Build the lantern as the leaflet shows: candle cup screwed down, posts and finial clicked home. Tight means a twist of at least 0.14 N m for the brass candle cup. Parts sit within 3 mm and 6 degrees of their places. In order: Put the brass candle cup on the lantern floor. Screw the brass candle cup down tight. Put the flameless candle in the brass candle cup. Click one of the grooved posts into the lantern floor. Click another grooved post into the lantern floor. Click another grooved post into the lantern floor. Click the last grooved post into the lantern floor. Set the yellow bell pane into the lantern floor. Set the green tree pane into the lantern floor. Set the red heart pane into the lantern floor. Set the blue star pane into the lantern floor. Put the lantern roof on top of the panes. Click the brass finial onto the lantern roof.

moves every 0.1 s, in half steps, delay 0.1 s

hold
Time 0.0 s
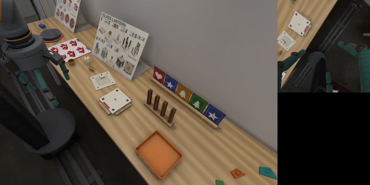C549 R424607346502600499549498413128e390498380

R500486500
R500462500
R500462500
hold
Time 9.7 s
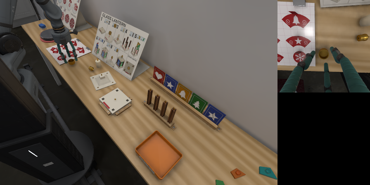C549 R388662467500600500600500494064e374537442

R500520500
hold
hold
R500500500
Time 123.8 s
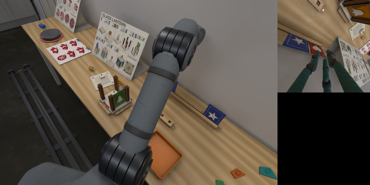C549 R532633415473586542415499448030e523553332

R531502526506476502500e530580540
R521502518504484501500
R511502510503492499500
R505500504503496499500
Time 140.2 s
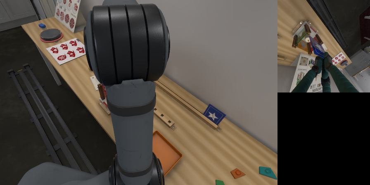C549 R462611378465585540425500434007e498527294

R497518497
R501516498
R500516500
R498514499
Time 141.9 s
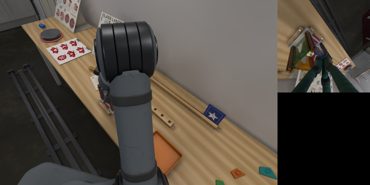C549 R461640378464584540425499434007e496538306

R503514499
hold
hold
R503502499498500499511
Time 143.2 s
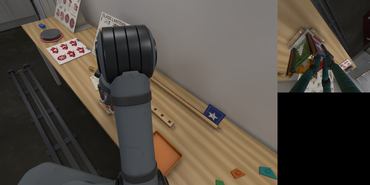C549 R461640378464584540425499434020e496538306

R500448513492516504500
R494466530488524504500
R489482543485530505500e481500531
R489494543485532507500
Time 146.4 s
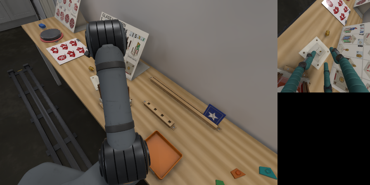C549 R451647422472580553462440570060e482551338

R500500500
hold
R492510504
R479528512500498500500
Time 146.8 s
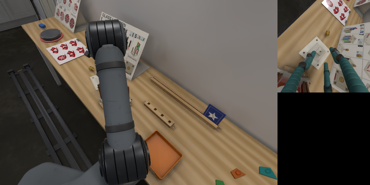C549 R451647422472580553462440570060e482551338

R474542519
R479548522500498500500
R487540519
R493526513
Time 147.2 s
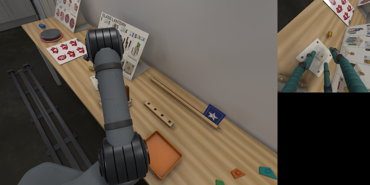C549 R446656426471580552461440570060e479558343

R498514506
hold
hold
R499498502
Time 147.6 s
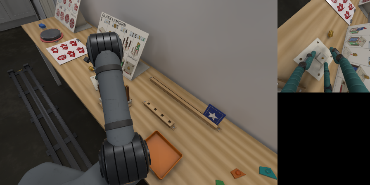C549 R446659427471580552461440570060e479562345

hold
hold
R500502500500500500460
R500502500500500500460
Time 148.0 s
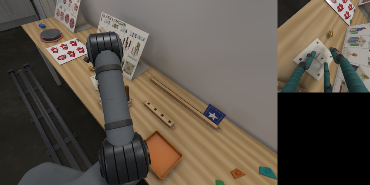C549 R445659427471580552461440570059e479562345

R499502502500500500460
R499500502500500500460
R500500500500500500460
R501500498500500500463
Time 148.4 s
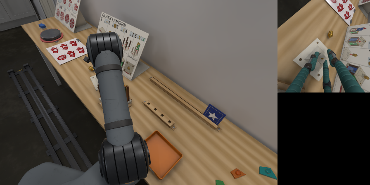C549 R445659427471580552461440570037e479562345

hold
R500500500
hold
hold
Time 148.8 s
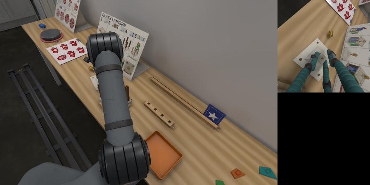C549 R445659427471580552461440570036e479563345

hold
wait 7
R503466499
R503430497500498500500
R505410491500494500500
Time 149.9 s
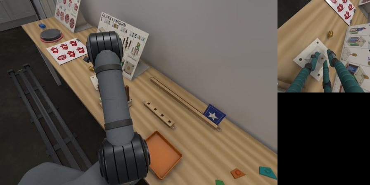C549 R445657427471580553461440570035e479560344

R506404489500492500500
R508400488500494500500
R509402486498494499500
R513404481498492499500
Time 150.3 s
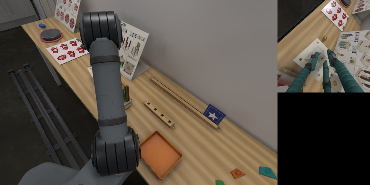C549 R447636425468580552458439568035e480545338

R522410474500490500500
R537432456500490500500
R551456437500492500500
R559478427499492502500
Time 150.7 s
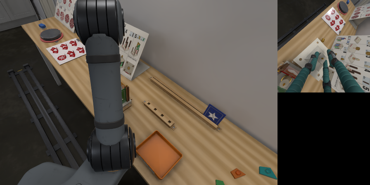C549 R452618419466580549453440565035e483536328

R563494422497492501500
R564502421497492501500
R561506422498492499500
R557516427498492499500
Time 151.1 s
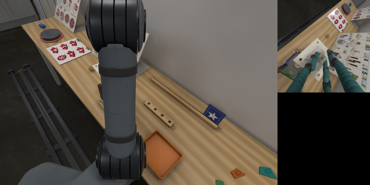C549 R466615402463580547450440562035e494531314

R547526438497492501500
R527522465497496501500e527504484
R510514489
R501508498
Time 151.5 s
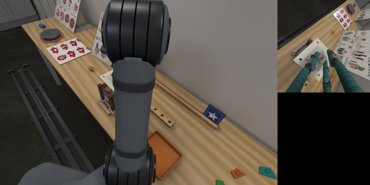C549 R476619390460580545447440560035e501530306

hold
R500500500
hold
hold
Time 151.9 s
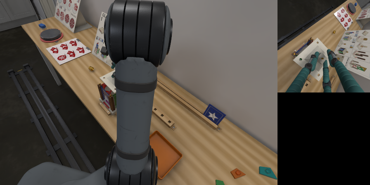C549 R476620390461580545447440560035e501530307

hold
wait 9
R483502483
R464506468501498498500
R469512472
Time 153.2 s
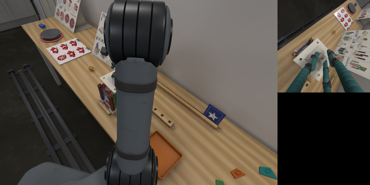C549 R474621389460580545447440560035e501530306

R482520485
R496526494
R501522498
R501512498
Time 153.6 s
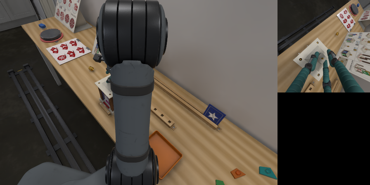C549 R470625385461580545446441560035e499529305

hold
hold
hold
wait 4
R500502500500500500515
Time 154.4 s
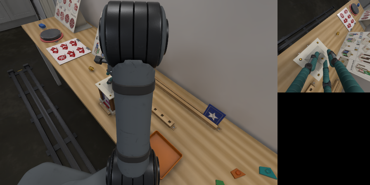C549 R470626385461580545446440560035e500530305

hold
hold
hold
hold
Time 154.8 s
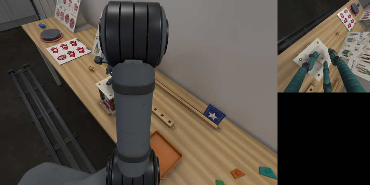C549 R470626385460580545447440560050e500530306

hold
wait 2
R501468498
R499438502500500500504
R486442529502498501500
